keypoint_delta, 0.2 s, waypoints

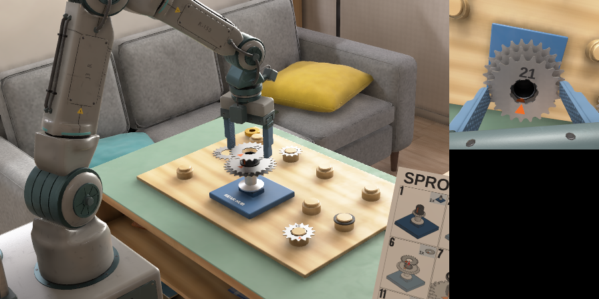R 10 711 1442, 0 100 1, 82 0 -57, 85. Base. Camera 850, -3 44 90, 100 6 0

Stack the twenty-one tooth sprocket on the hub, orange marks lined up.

R499503501508501493492500504 B500500500
